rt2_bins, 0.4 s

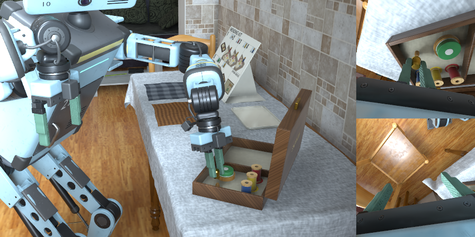R 304 -376 280, 0 0 -100, 0 100 0, 110. L 579 -66 62, 22 -14 -96, 57 82 1, 18. Base. Camera 846 -1114 658, -32 87 -37, 94 34 -1

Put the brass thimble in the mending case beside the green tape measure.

0 128 128 128 128 128 128 0 131 127 122 128 128 128 235 128 128 128
